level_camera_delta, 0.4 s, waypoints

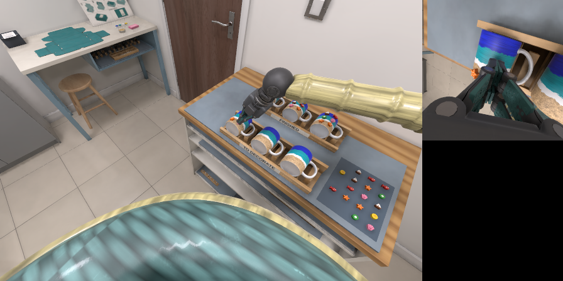R 133 516 509, -28 92 28, 66 39 -64, 0. Base. Camera 1438, 0 80 61, 100 0 0

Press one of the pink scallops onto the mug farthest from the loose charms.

R500502500500500500500 B500500500
